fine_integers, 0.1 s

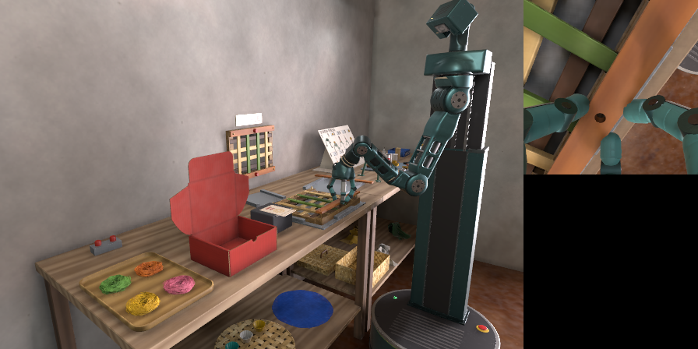R 314 -314 64, 0 -3 -100, 0 100 -3, 31, tips 0 -29 152, 18 10 150, -18 10 150. Base. Camera 1531 289 492, -74 -63 -23, -64 77 -3
31442,-31402,6421,27,-31380,425,3091,0,-2936,15237,1816,1048,15017,-1814,1047,15028,0,0,0

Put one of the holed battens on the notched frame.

31446,-31413,5912,43,-31411,466,1619,0,-1877,14846,1245,723,14764,-1245,723,14775,-1,0,-1
